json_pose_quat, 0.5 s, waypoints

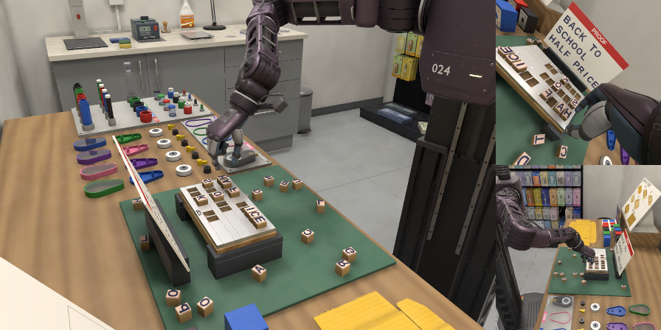R 431 -299 113, 0 0 -100, 99 -11 0, 15, tips 13 20 105, 13 59 106, 6 36 62, -8 34 55, -18 33 50. Base. Camera 867 297 491, -57 -68 -46, -77 64 0
{"arm": {"position": [0.431, -0.299, 0.113], "rotation": [0.002, 0.745, 0.667, 0.001], "gripper": 0.015, "thumb": [0.013, 0.020, 0.105], "index": [0.013, 0.059, 0.106], "middle": [0.006, 0.036, 0.062], "ring": [-0.008, 0.034, 0.055], "little": [-0.018, 0.033, 0.050]}, "base": [0.000, 0.000, 0.000]}

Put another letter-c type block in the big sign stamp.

{"arm": {"position": [0.400, -0.342, 0.056], "rotation": [0.002, 0.652, 0.759, 0.001], "gripper": 0.014, "index": [0.013, 0.058, 0.105], "middle": [0.006, 0.037, 0.062], "little": [-0.018, 0.033, 0.049]}}
